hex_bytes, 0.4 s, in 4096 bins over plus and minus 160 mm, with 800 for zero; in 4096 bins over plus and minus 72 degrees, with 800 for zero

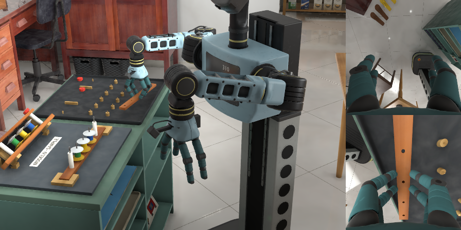R -170 889 2076, 0 100 0, -90 0 43, 22, tips 19 -19 130, 19 20 131, -19 19 130, -19 -19 131. L 8 671 1120, 0 100 0, -51 0 86, 112, tips 19 66 131, 19 -66 131, -19 -66 131, -19 66 131. Base. Camera 947, -1 43 90, 100 2 0

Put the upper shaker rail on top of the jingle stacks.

BE47CB5F07FD7FF7B7EE4800800800800800800800800800800800800800800800800800800000800800800800800800800800800800800800800800800
